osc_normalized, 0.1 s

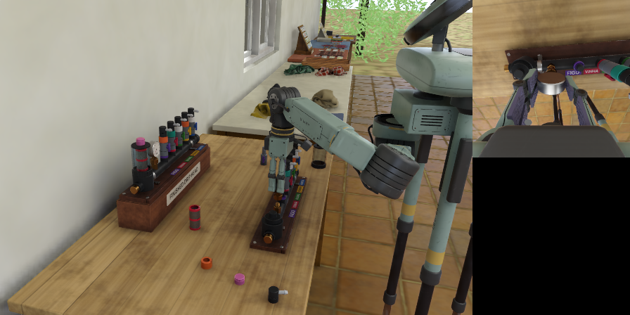R 553 72 949, 0 0 -100, -24 -97 0, 48. Base. Camera 559 1189 1459, 10 -93 -36, -99 -12 2

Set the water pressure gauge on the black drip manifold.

[0.001, -0.001, -0.028, 0.000, 0.000, 0.000, 0.37, 0.000, 0.000, 0.000]
